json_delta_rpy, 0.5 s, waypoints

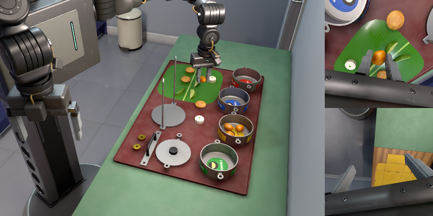R 441 -240 361, 0 0 -100, 76 65 0, 110. L 386 495 87, 0 0 -100, -64 -77 0, 29. Base. Camera 950 -485 867, -48 60 -64, 78 63 1

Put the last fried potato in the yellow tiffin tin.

{"right": {"position": {"x": -0.6, "y": 0.0, "z": 0.5}}, "left": {"position": {"x": 179.6, "y": -91.3, "z": 13.0}, "rotation": {"roll": 0.3, "pitch": -0.2, "yaw": 18.8}, "grip": 0.25}}
